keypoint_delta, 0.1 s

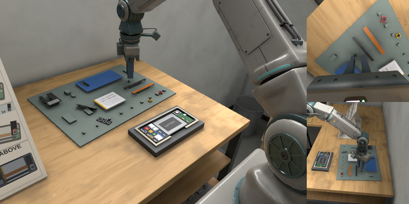R -55 431 811, 0 100 0, 20 0 -98, 17. Camera 479, 4 56 83, 100 -7 0

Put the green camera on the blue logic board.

R497505508497499501499500501
